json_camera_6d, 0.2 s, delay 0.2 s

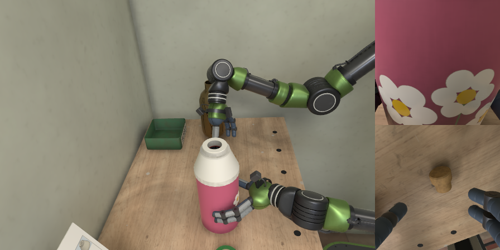R 132 54 954, 28 83 49, 49 -56 67, 75, tips 0 -47 146, 12 45 147, -12 46 147. L 90 209 782, -95 19 25, 11 -55 83, 104, tips 0 59 145, 12 -62 146, -12 -62 147. Camera 686, -11 -83 -54
{"right": {"position": [0.132, 0.054, 0.954], "rotation": [-0.826, -0.054, 0.562, 0.491, -0.561, 0.667], "gripper": 0.075, "thumb": [0.000, -0.047, 0.146], "index": [0.012, 0.045, 0.147], "middle": [-0.012, 0.046, 0.147]}, "left": {"position": [0.090, 0.209, 0.782], "rotation": [-0.294, -0.813, -0.502, 0.108, -0.551, 0.828], "gripper": 0.104, "thumb": [0.000, 0.059, 0.145], "index": [0.012, -0.062, 0.146], "middle": [-0.012, -0.062, 0.147]}}

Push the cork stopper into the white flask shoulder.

{"right": {"position": [0.133, 0.080, 0.985], "rotation": [-0.812, 0.190, 0.552, 0.324, -0.640, 0.697], "gripper": 0.077, "thumb": [0.000, -0.048, 0.146], "index": [0.012, 0.047, 0.147], "middle": [-0.012, 0.047, 0.147]}, "left": {"position": [0.090, 0.208, 0.781], "rotation": [-0.293, -0.812, -0.504, 0.108, -0.552, 0.827], "gripper": 0.089, "thumb": [0.000, 0.013, 0.141], "index": [0.012, -0.023, 0.146], "middle": [-0.012, -0.025, 0.146]}}
